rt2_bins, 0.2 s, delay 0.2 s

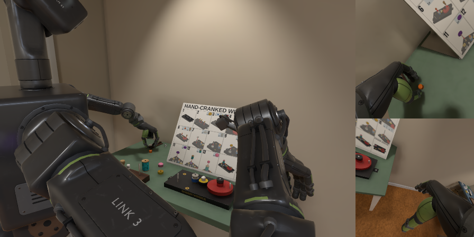R 433 -331 968, -1 0 -100, 100 1 -1, 96, tips 15 -12 123, 21 106 124, 4 106 125, -13 107 122, -28 104 102. L 487 430 841, 0 0 -100, -100 -3 0, 26, tips 15 -26 124, 24 -67 126, 6 -67 125, -10 -40 66, -22 -39 60. Base. Camera 17 -589 1264, 52 82 -24, 85 -53 -1

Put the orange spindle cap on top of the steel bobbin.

0 128 128 128 128 128 128 0 128 128 128 128 128 128 128 128 128 128 128 128 128 128 128 129 128 124 128 128 128 186 128 128 128 128 128 128 128 128 128 128 128 128 128 128 128 128 128 128
